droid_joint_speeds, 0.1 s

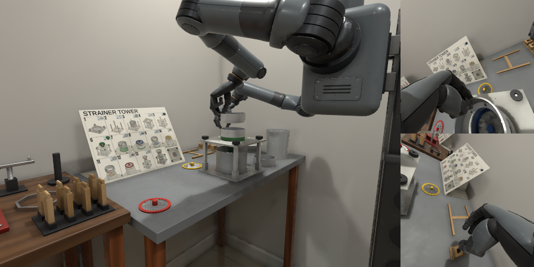R joints 29 46 -10 89 67 -77 -27, 635 -319 158, -1 -1 -100, 73 69 -2, 24, tips 17 27 124, 25 67 125, 6 66 124, -13 40 67. L joints 101 37 -92 120 69 -91 126, 485 -52 246, -4 2 -100, -93 -36 3, 0, tips 16 -40 122, 24 -53 124, 6 -52 124, -13 -42 56. Torso joints 674. Base. Camera -35 775 312, 60 -79 -15, -80 -61 0

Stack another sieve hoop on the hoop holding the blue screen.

[-0.04, 0.02, 0.03, 0.05, 0.01, 0.00, 0.01, 0.75, 0.000, 0.000, 0.000, 0.000, 0.000, 0.000, 0.000, 0.000, 0.000, 0.000, 0.000, 0.000, -0.13, -0.01, -0.02, -0.05, -0.02, 0.12, -0.03, 1.00, 0.000, 0.000, 0.000, 0.000, 0.000, 0.000, 0.000, 0.000, 0.000, 0.000, 0.000, 0.000, 0.001, 0.000, 0.000, 0.00]
